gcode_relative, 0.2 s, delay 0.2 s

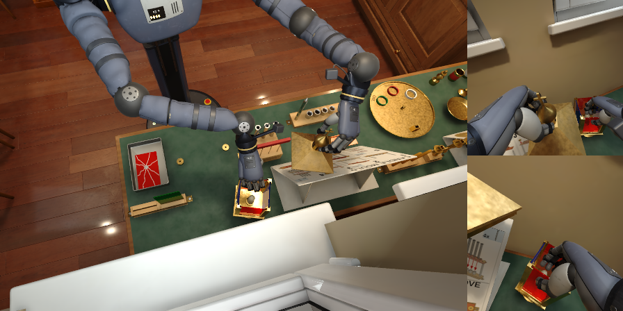R 699 67 202, 20 20 -96, 90 -42 10, 22, tips 16 28 124, 22 65 125, 5 65 125, -13 65 121, -28 68 109. L 713 234 375, -1 -44 -90, -97 23 -10, 21, tips 15 -28 124, 21 -66 125, 4 -62 125, -12 -59 122, -27 -61 109. Camera 858 -156 1074, -29 19 -94, 45 89 4

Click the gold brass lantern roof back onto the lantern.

T1 G91 G1 X-15.7 Y-33.5 Z11.4 A1.4 B0.7 C0.8 S21.7
T1 M100 (middle) -1.0 -0.1 0.0
T2 G91 G1 X0.0 Y0.0 Z0.0 A0.0 B0.0 C0.0 S5.8
